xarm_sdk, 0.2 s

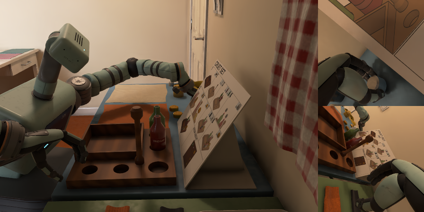R 417 -355 172, 38 14 -91, 52 79 33, 40, tips 13 13 104, 18 66 105, 4 65 105. L 669 291 22, 0 0 -100, -100 -5 0, 24, tips 13 -20 104, 18 -56 105, 3 -56 106. Base. Camera 671 -783 482, -15 92 -37, 99 15 -2
right.set_servo_cartesian([417.1, -354.5, 171.8, 159.9, 13.2, 142.0])
right.set_gripper_position(422)
right.move_thumb(12.7, 13.1, 104.3)
right.move_index(17.6, 65.8, 105.1)
right.move_middle(3.6, 65.4, 105.3)
left.set_servo_cartesian([669.4, 290.9, 21.9, 179.7, 0.1, -87.0])
left.set_gripper_position(256)
left.move_thumb(12.7, -19.6, 104.5)
left.move_index(18.0, -56.4, 105.3)
left.move_middle(3.1, -56.5, 105.7)
base.move(0.0, 0.0, 0.0)

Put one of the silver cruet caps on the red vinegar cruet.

right.set_servo_cartesian([416.8, -354.7, 172.0, 159.9, 13.2, 142.0])
right.set_gripper_position(420)
right.move_thumb(12.9, 13.3, 104.1)
right.move_index(17.5, 65.9, 105.1)
right.move_middle(3.6, 65.5, 105.2)
left.set_servo_cartesian([666.7, 292.3, 43.3, 179.8, 0.1, -87.0])
left.set_gripper_position(98)
left.move_thumb(13.1, -31.8, 101.5)
left.move_index(17.2, -49.0, 103.9)
left.move_middle(3.4, -51.3, 104.2)
